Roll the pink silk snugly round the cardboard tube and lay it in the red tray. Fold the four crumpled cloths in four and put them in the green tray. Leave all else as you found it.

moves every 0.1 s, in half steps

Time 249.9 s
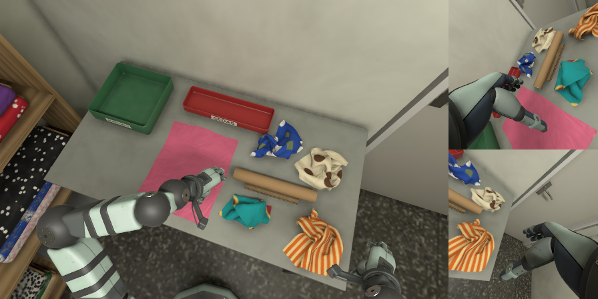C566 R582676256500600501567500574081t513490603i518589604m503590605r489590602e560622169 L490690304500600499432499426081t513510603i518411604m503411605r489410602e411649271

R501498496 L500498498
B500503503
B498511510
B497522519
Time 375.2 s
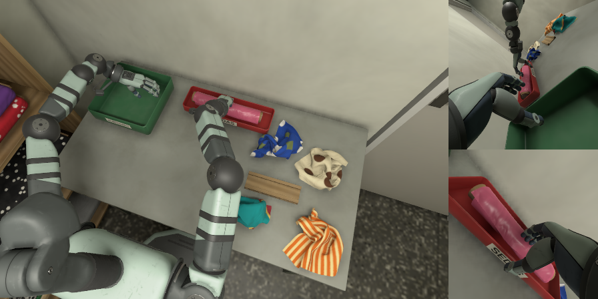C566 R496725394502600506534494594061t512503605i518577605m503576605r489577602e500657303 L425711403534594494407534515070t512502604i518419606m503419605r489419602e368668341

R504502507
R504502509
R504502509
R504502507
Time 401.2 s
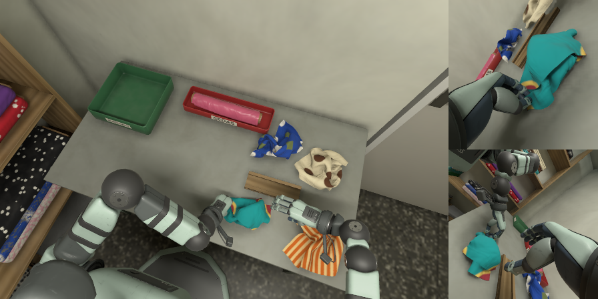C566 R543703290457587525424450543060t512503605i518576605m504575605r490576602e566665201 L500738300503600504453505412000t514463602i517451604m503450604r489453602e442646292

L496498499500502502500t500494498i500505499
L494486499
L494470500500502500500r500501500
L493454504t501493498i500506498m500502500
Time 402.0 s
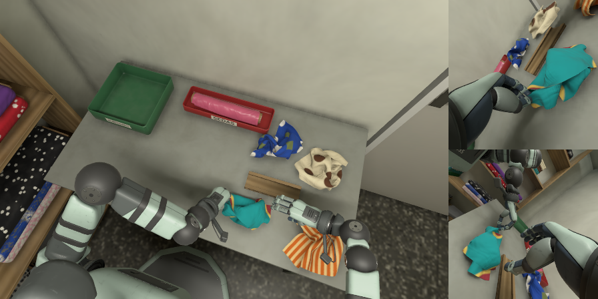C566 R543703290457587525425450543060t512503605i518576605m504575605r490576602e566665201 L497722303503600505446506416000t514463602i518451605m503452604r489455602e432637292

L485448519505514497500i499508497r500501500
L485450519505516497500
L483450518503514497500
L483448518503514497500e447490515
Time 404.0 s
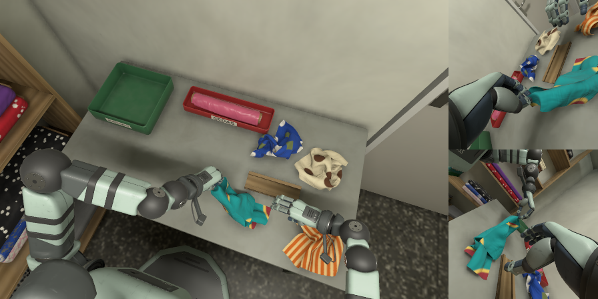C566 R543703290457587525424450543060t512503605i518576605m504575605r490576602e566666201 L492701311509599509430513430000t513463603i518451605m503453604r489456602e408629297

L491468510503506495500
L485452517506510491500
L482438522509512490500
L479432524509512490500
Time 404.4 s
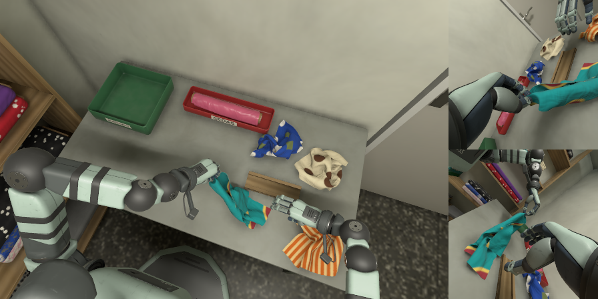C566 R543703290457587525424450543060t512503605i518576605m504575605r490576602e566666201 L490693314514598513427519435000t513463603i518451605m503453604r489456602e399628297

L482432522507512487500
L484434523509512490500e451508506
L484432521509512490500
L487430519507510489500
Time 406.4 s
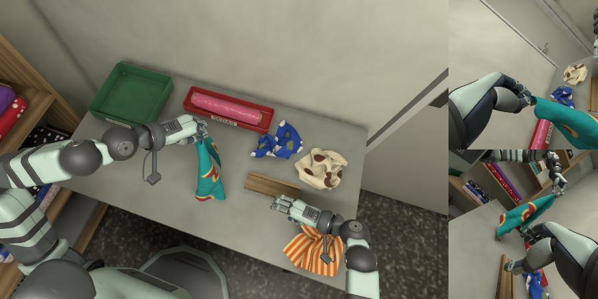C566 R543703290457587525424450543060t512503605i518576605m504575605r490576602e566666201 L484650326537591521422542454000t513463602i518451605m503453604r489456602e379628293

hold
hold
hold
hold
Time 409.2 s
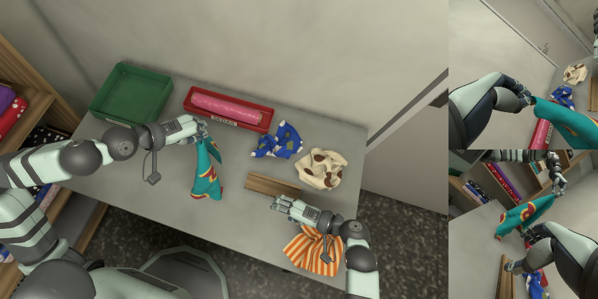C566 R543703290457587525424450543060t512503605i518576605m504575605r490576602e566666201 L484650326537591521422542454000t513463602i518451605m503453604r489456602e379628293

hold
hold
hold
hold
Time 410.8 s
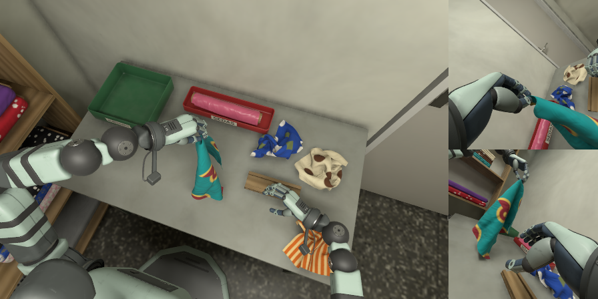C566 R535703299429566525467438571053t513508605i518573605m504573606r490573602e568680199 L484650326537591521422542454000t513463602i518451605m503453604r489456602e379627293

R480502515487518528500t500501500i500499500
R480502515487518528500t500504500i500499500
R479502517487518528500t500508500i500496500m500498500r500499500
R480504515487518528500t500499500i500501500m500499500
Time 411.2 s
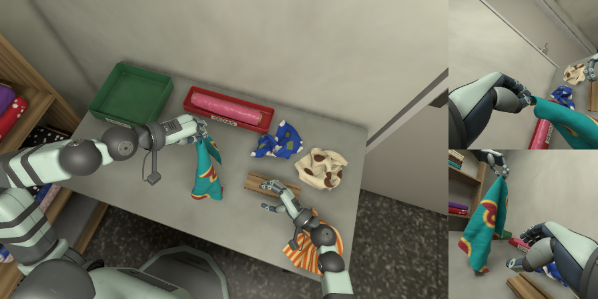C566 R530704304419551530494442581048t513511605i518571605m504571606r490572602e569681200 L484650326537591521422542454000t513463602i518451605m503453604r489456602e379627293

R480504515487518528500t500499500i500499500m500498500r500498500
R480502515487518528500
R478502515487518528500m500498500
R478502515487520528500t500503500i500499500r500499500
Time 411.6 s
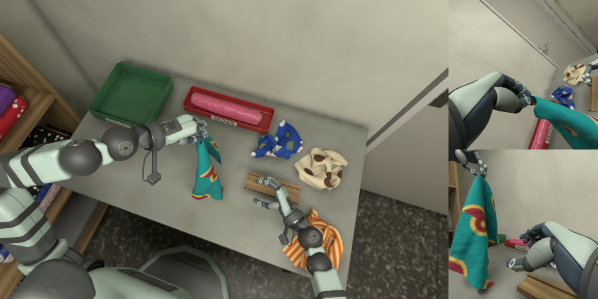C566 R526704307415538536514451586047t513510605i518570605m504570606r490570602e569681202 L484650326537591521422542454000t513463602i518451605m503453604r489456602e379627293

R478504515487520528500t500501500i500499500r500498500
R478504515487518528500t500503500i500498500m500499500r500499500
R479502517487518528500t500507499i500496499m500497499r500498500
R479502517489518528500t500500499i500498500m500499500r500499500
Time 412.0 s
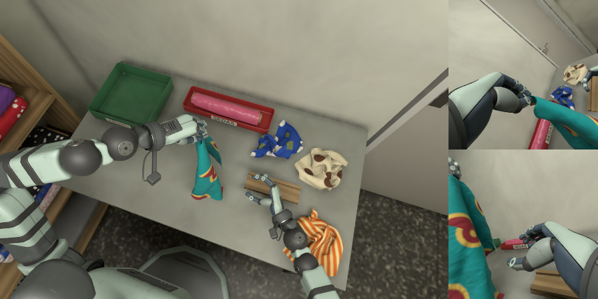C566 R521705312414521547539468586042t513513604i518568605m504568605r490568602e569680206 L484650326537591521422542454000t513463602i518451605m503453604r489456602e379627293

R478502515489518528500t500499500i500499500m500499500r500499500
R476502514487518528500r500499500
R478502515487518528500i500499500m500499500
R478502513487518526500r500499500
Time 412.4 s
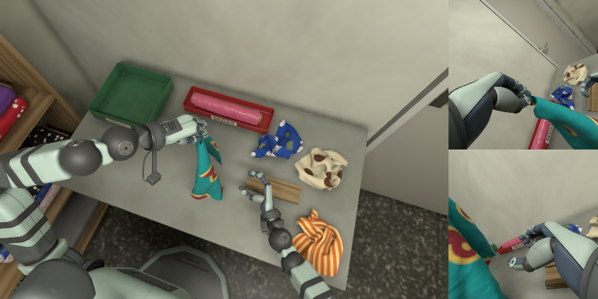C566 R517705316418508557555486582042t512512604i518567605m504567605r490567602e570679213 L484650326537591521422542454000t513463602i518451605m503453604r489456602e379627293

R481500512488516522500i500499500r500499500
R485498509492510516500
R490500506495506511500
R493500502499504506500
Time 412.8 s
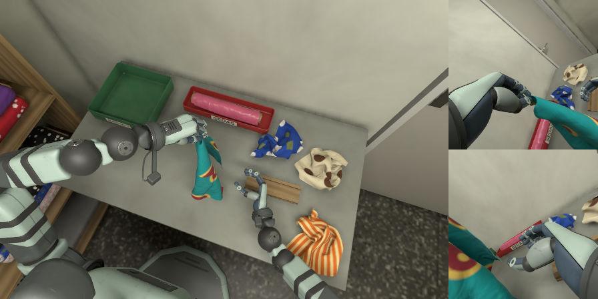C566 R514705319423501563563500577041t512512604i517566605m504566605r490566602e569678219 L484650326537591521422542454000t513463602i518451605m503453604r489456602e379627293

hold
hold
hold
R493498504
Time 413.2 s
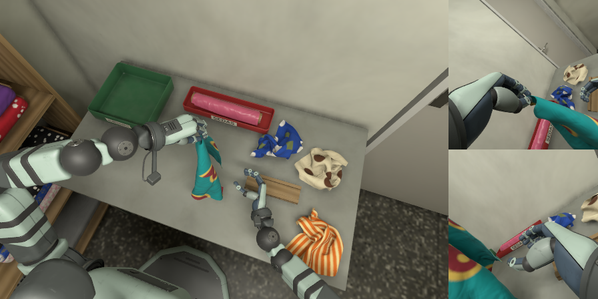C566 R514705319423500564564501577041t512512604i517566605m504566605r490566602e569679220 L484650326537591521422542454000t513463602i518451605m503453604r489456602e379627293

R485498509
R478498515
R470498519
R470498521
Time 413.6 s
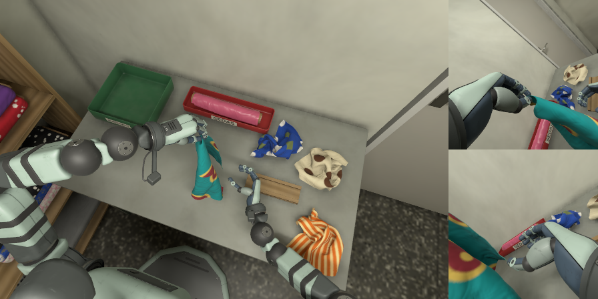C566 R508705323423500564564501577041t512512604i517566605m504566605r490566602e568678227 L484650326537591521422542454000t513463602i518451605m503453604r489456602e379627293

R470498521
R470498521
R470498521
R472498520
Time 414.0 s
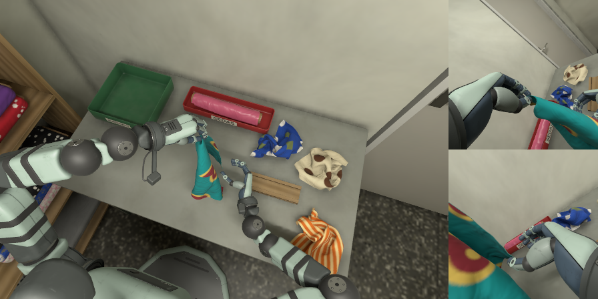C566 R502705328423500564564501577041t512512604i517566605m504566605r490566602e566677236 L484650326537591521422542454000t513463602i518451605m503453604r489456602e379627293

R475500516
R481498512
R486498507
hold
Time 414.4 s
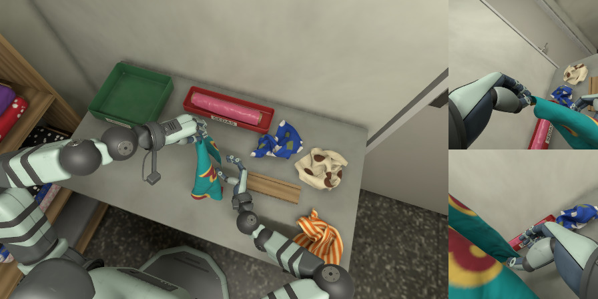C566 R499705330423500564564501577041t512512604i517566605m504566605r490566602e564677242 L484650326537591521422542454000t513463602i518451605m503453604r489456602e379627293

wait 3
Rt500502500i500498500m500498500r500498500
R498498500500500498500i500499500m500499500r500497500
Rt501508499i500496499m500498499
Rt500502500i500498500m500498500
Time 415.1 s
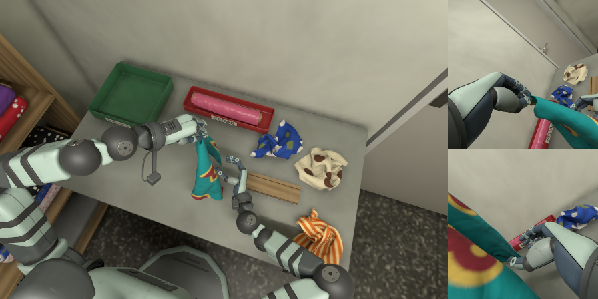C566 R499705331423501564564500577036t513515604i517564605m504565605r490564602e563677242 L484650326537591521422542454000t513463602i518451605m503453604r489456602e379627293

Rt500504500i500497500r500497500
Rt500499500i500500501r500498500
R497498497t500499500r500498500
Rt500505499i500497499m500498499
Rt500500501i500498500m500499500
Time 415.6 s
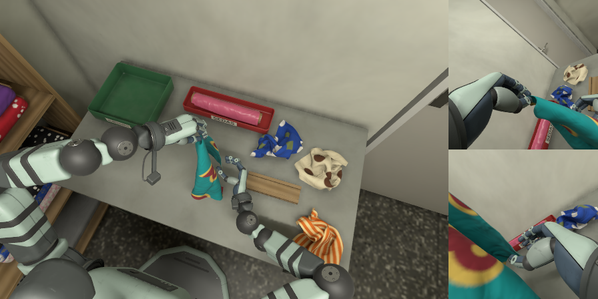C566 R498705330423501564564500577032t513518604i517562605m504563605r490561602e563677242 L484650326537591521422542454000t513463602i518451605m503453604r489456602e379627293

Rt500501500i500498500r500498500
Rt500506499i500496500m500498500r500497500
Rt500502500i500498500
Rt500502500m500499500
Rt500506499i500496499m500498500r500497500
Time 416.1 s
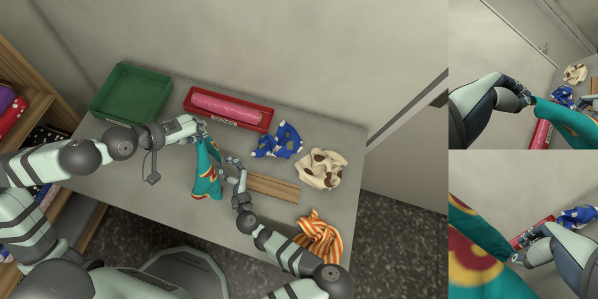C566 R498705330423501564564500577025t513521604i517558605m504560605r490558602e563677242 L484650326537591521422542454000t513463602i518451605m503453604r489456602e379627293

Rt500501500i500497500m500498500
Rm500495500
Rt500502500i500499500m500499500
Rt500499500i501500500
Ri500499500m499500500
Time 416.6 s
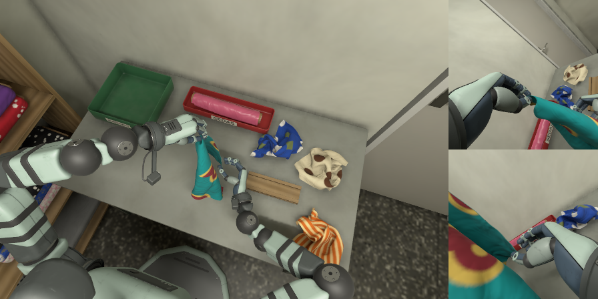C566 R498705330423501564564500577019t513524604i517555605m504557605r490556602e563677242 L484650326537591521422542454000t513463602i518451605m503453604r489456602e379627293

Rt500504499i500497499m500498499r500498500
R497498497t500499500i500499500m500499500
Rt500501501i500499501m500496501
Rt500501500i500499500m500500501
Rt501509498i500495498m500498499
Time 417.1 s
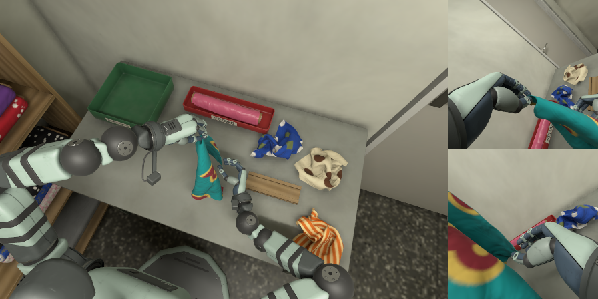C566 R498705330423500564564500577016t513525604i518553605m503555606r490554602e563677242 L484650326537591521422542454000t513463602i518451605m503453604r489456602e379627293

Rt500501501i500499500m500498500
Rt500502500i500499500m500498500r500497500
Rt499496501i500502501m500500501r500499500
Rt499500500i500499500m500497500r500498500
Rt500505499i500498500m500498499r500495500
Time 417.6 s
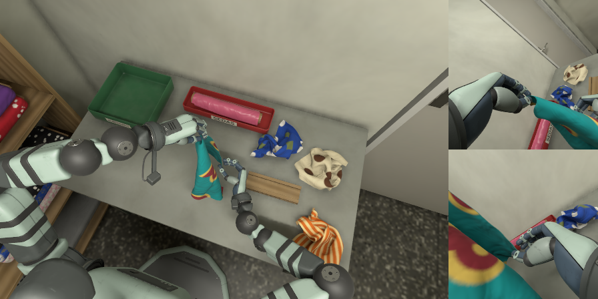C566 R498705330423501564564500577013t513527604i518552605m503554606r490552602e563677242 L484650326537591521422542454000t513463602i518451605m503453604r489456602e379627293

Rt500500501i500500501m500498499r500499500
Rt500502500i500499500m500499500r500498500
Rt501506498i500496499m500497500
R496498499t500502500i500497500m500498500
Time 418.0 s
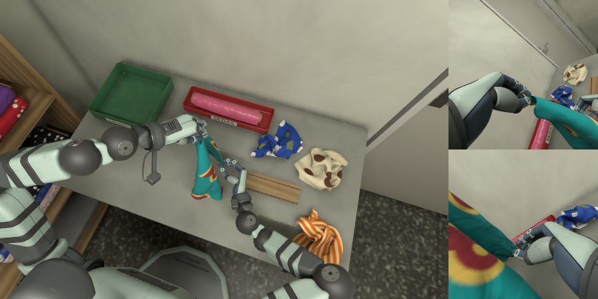C566 R498705330423501564564500577004t513532603i518548605m503550605r490549602e563677242 L484650326537591521422542454000t513463602i518451605m503453604r489456602e379627293

Rt500501500i500499500m500501500
Rt500506499i500497499m500499500
Rt500500501i500498500m500497500r500498500
Rt500502501i500497501m500496501r500495500
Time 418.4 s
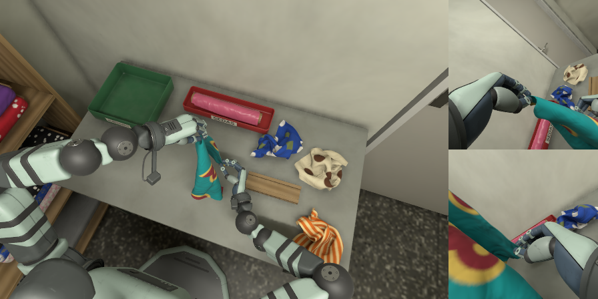C566 R498705330423501564564500577001t513534604i518547605m503548605r490548602e563677243 L484650326537591521422542454000t513463602i518451605m503453604r489456602e379627293

Rt500502501i500497501m500496501r500495500
Rt500504500i500494499m500495500r500495500
Rt500506499i500493498m500494499r500495500
Rt500507499i500493498m500494499r500495500
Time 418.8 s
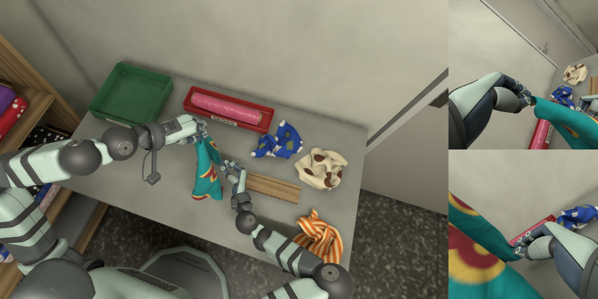C566 R498705330423501564564500577000t513533605i518544606m503543606r490541603e563677243 L484650326537591521422542454000t513463602i518451605m503453604r489456602e379627293

Rt500504499i499495498
Rt501511496i499494498m500497498
Rt502518493i498490496m501495497
Rt502522491i498488495m501494496
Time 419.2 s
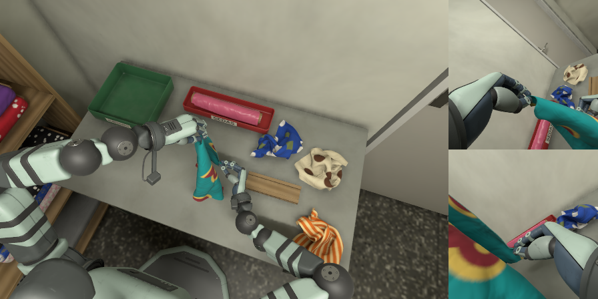C566 R498705330423501564564500577000t512534605i518543606m503542606r490539603e563677242 L484650326537591521422542454000t513463602i518451605m503453604r489456602e379627293

hold
R497500497m500494497
hold
hold
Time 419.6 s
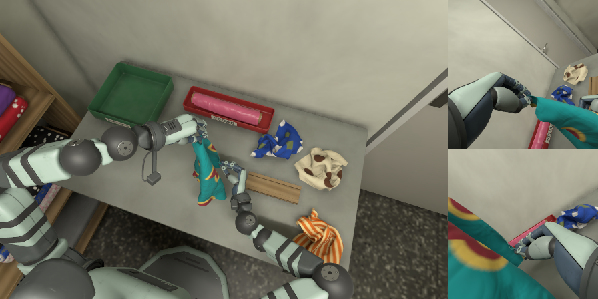C566 R498705330423500564564500577000t511536605i515544606m503542606r490539602e563677243 L484650326537591521422542454000t513463602i518451605m503453604r489456602e379627293

hold
hold
hold
hold
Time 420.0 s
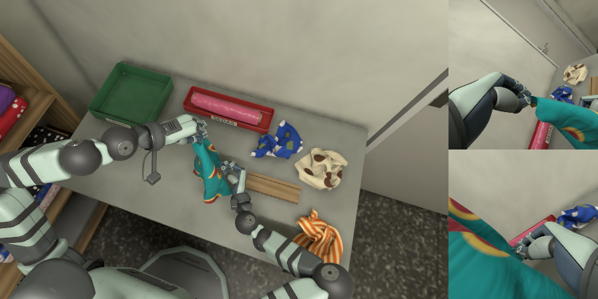C566 R498705330423500564564500577000t511536605i515544606m503542606r490539602e563677243 L484650326537591521422542454000t513463602i518451605m503453604r489456602e379627293

hold
hold
hold
hold
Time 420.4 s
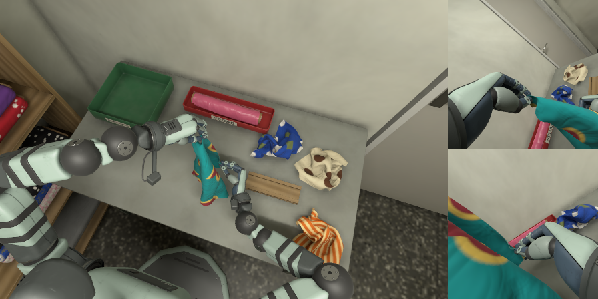C566 R498705330423500564564500577000t511536605i515544606m503542606r490539602e563677243 L484650326537591521422542454000t513463602i518451605m503453604r489456602e379627293

hold
hold
hold
hold
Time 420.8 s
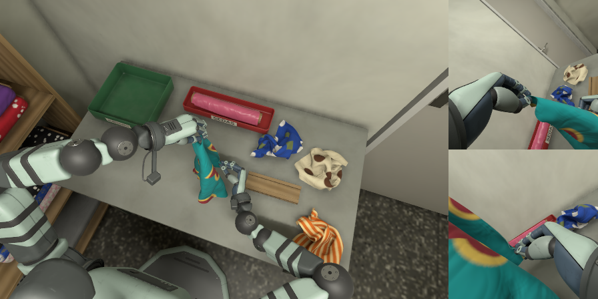C566 R498705330423500564564500577000t511536605i515544606m503542606r490539602e563677243 L484650326537591521422542454000t513463602i518451605m503453604r489456602e379627293

R499492498498500493500 L492500500500504500500
R499486496495498486500 L483500502500506502500e487514511
R500478494495498480500 L472500503499508504500
R500472494492498473500 L466500506499510504500
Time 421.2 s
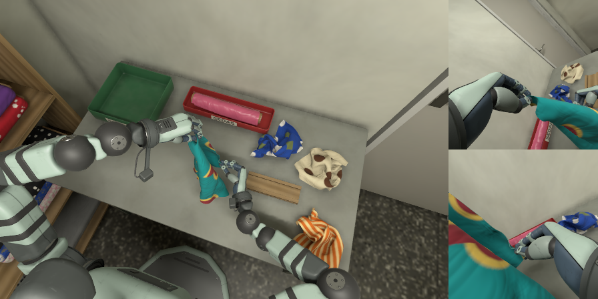C566 R498702330423512563563495578000t511536605i515544606m503542606r490539602e564671239 L480650327536591519419541458000t513463602i518451605m503453604r489456602e376629294

R500470492491498471500 L464500505499510504500
R498470491493496471500 L464502505499512504500
R498472491493496471500 L466502506499512504500
R500472494491498471500 L465502508497512503500
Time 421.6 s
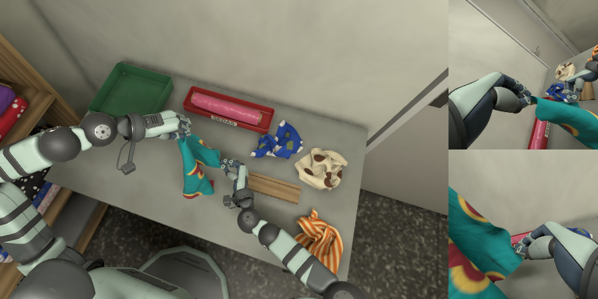C566 R498696328427532560559486580000t511537605i515544606m503543606r490539602e562659233 L472651328535593515414538465000t513463603i518451605m503453604r489456602e370633295

R500472494491498471500 L465502508497510503500
R498470491491496469500 L465502508499510506500
R498472491491496469500 L466502506499512506500
R500470492491498471500 L466502504499512504500
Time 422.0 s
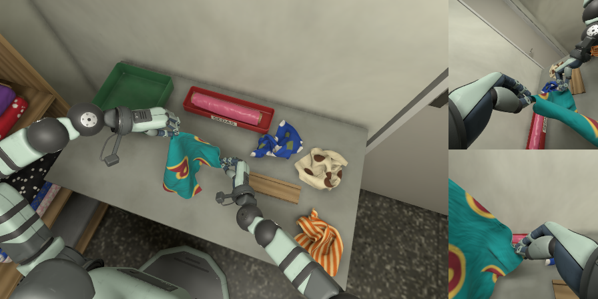C566 R498691326435552555553479582000t511537605i515544606m503542606r490539602e557645229 L465652330533594510410534472000t513463603i518451605m503453604r489456602e365635295

R500470494491498471500e468452488 L466502506499512504500
R498472493491496471500 L465500508499510504500
R496470493491496471500 L467502506499510504500
R494466492491496471500 L470504505499512506500
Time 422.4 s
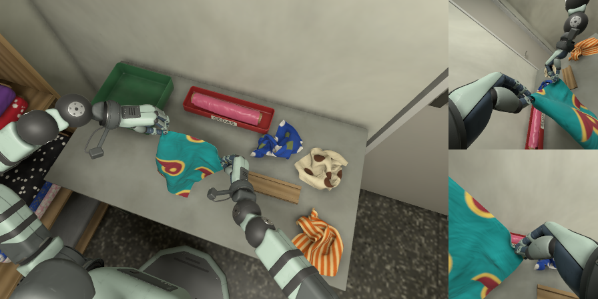C566 R498685325447569550546474585000t511537605i515544606m503542606r490539602e549635225 L457652332531595507407532479000t513463603i518451605m503453604r489456602e361637295

R490466489491496471500e465464491 L472506503499512506500
R488464489490494473500e475476494 L474508504499512504500
R488462489489494472500e476480498 L474510504501512504500
R486462490489494472500e475480502 L474510504501512504500
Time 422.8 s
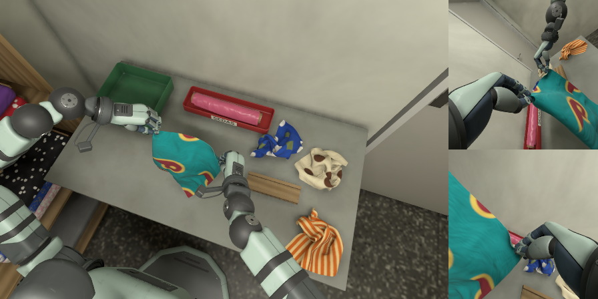C566 R496678323462583542536472589000t511537605i515544606m503542606r490539602e543628223 L451655333528596504405528488000t513463603i518451605m503453604r489456602e360639295

R484462490489494472500e474480506 L477508502499512504500
R486462488489494472500e473480508 L477508502499512504500
R486462488488492474500e473482510 L476510504501512504500
R484462490488492474500e470482511 L476510504501512504500
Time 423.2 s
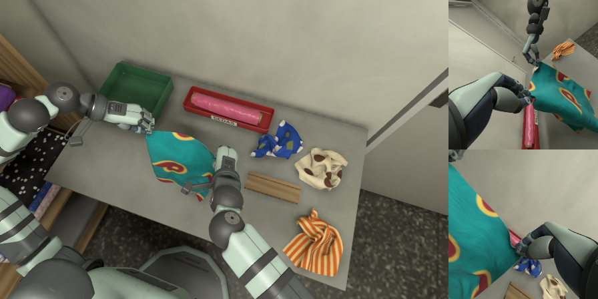C566 R494671321476591533527473592000t511537605i515544606m503542606r490539602e537624224 L447657334526597501403526496000t513463603i518451605m503453604r489456602e358640295

R486462490489494472500e467482514 L474510504499510506500
R486462490489494472500e465484516 L475508502499510506500
R486466488490494475500e467486516 L479508503501512504500
R488470489491494477500e471488517 L481506501501510504500
